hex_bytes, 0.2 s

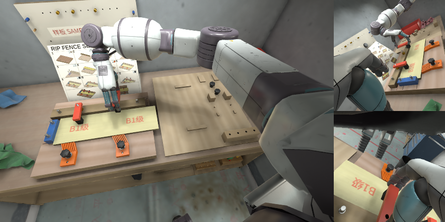R -232 504 443, 1 100 -1, 12 -1 -99, 92, tips 21 3 154, 34 115 155, 9 115 155. L -710 413 186, 26 94 23, -71 35 -62, 119, tips 21 14 152, 30 -130 154, 6 -130 154. Base. Head -27 54. Camera 654, 0 81 59, 100 0 0

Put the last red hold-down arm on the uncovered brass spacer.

76181086F804801725599800800800800800800800800800800800800800800800000800800800800800800800800800800800800800800
